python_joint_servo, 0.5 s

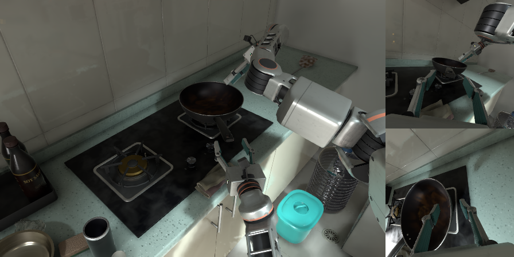R joints 126 35 81 81 65 133 -119, 429 -849 136, 62 -5 -78, -54 -75 -38, 60. L joints 90 -11 -87 84 9 -13 -113, 491 -410 137, 12 -99 -1, -99 -12 -1, 81. Torso joints 145. Camera 637 269 743, -3 -79 -62, -100 3 0
right.servo_j([2.191, 0.613, 1.418, 1.408, 1.141, 2.327, -2.069])
right.gripper.move(0.060)
left.servo_j([1.572, -0.196, -1.520, 1.459, 0.148, -0.232, -1.975])
left.gripper.move(0.081)
torso.move(0.145)

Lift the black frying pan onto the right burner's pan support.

right.servo_j([2.373, 0.628, 1.322, 1.404, 0.954, 2.378, -2.137])
left.servo_j([1.627, -0.015, -1.514, 1.720, 0.200, -0.323, -1.915])
